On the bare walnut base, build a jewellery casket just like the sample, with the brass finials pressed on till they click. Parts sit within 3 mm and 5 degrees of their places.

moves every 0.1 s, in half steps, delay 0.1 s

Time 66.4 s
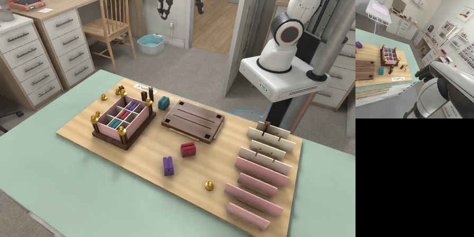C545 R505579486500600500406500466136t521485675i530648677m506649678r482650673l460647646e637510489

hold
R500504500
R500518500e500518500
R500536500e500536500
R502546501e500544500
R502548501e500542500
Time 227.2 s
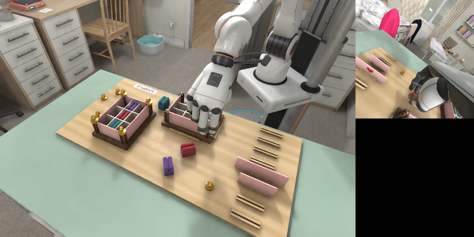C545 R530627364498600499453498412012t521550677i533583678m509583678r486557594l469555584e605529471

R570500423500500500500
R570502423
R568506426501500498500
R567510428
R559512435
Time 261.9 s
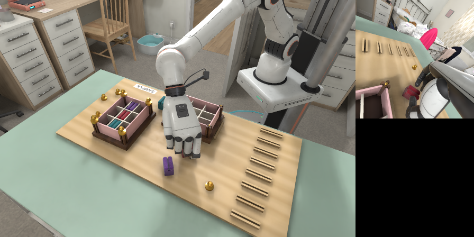C545 R509648363501600500526500403016t524541655i524594657m508561606r486557594l469556585e572550453

Ri501494500
Rt500498500i501494500
Rt500499499i501497499m500501499r500500499l501500499
Rt500503498i500496497m500500496r500500496l501500496
Rt501507497i501495496m500500495
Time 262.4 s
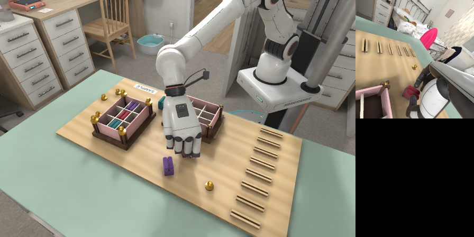C545 R509648363501600500526500403013t524541654i525589657m509562604r486557593l470556583e572550453

Rm500500495r500500496l501501496
Rt501508497i501494498m500500495r500500496l501501496
Rt501508498m500500496r500500496
Rm500500496r500501496l500501497
Rm500500496r500501496l500501497
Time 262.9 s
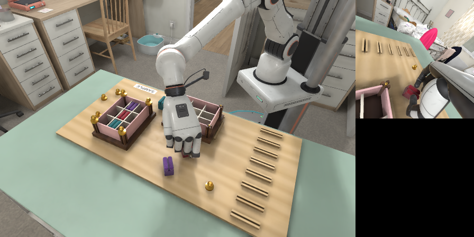C545 R509648363501600500526500403011t525543654i525589656m509562596r486557586l470557578e572550453

R502494504m501500496r500501496l500501497
R502478504m501500496r499501496l500501497
R502460508500504500500m500501496l500501497
R502444520500510500500r499502498
R507438536500518500500
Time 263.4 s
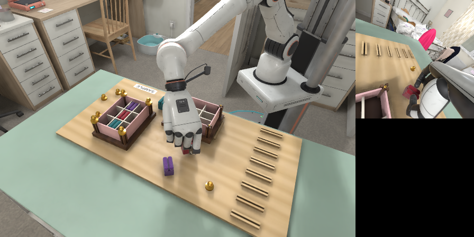C545 R509641365500600500522500403012t525543654i525589656m509563590r486559581l469559573e575547456

R509436552499526502500m500502499r500502498
R511444562499530502500
R510456563500532500500
R510464563500534500500
R511470564502534501500
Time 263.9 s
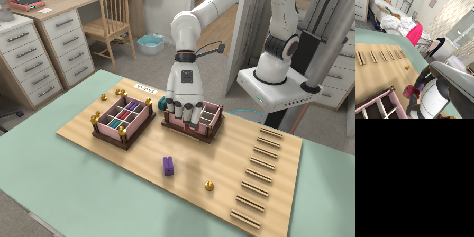C545 R511628380499600498494498400013t525543654i525589656m509564589r486560580l469559572e591533470

R514474564502534501500
R512480563502534501500
R509486561502532501500
R510494554502528501500
R509500549502524501500
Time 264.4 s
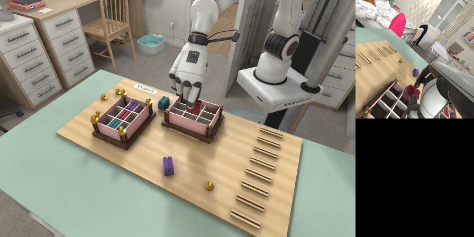C545 R515623396498600498463498407013t525543654i525589656m509564589r486560580l469559572e606527481

R507510541502520501500
R505516531502518501500
R505522519
R501520510502502501500
R500514504502500501500
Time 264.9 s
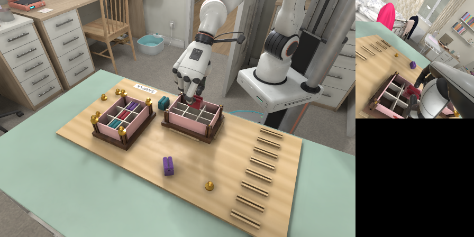C545 R516628403498600499451498413013t525543654i525589656m509564589r486560580l469559572e611526485

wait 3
Rt501507497r500501499l501499502
hold
hold
Rl501500502
hold
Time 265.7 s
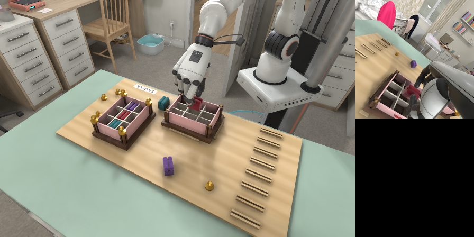C545 R516629403497600499452498413013t525543654i525589656m509564589r486561579l469558575e611526484

Rl501500502
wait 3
R500500500504498498500
R500502500509498496500
R500506500
R501510503500500500500
